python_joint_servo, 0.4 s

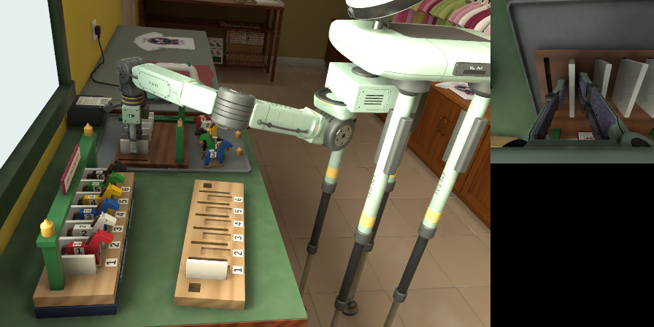R joints -24 108 96 76 71 89 -45, 807 -151 887, 0 0 -100, -10 -100 0, 23. Torso joints 603. Base. Camera 756 1028 1524, -23 -83 -50, -97 20 10
arm.servo_j([-0.418, 1.882, 1.671, 1.326, 1.245, 1.553, -0.790])
arm.gripper.move(0.023)
torso.move(0.603)
base.move(0.000, 0.000, 0.000)

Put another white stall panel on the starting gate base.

arm.gripper.move(0.000)
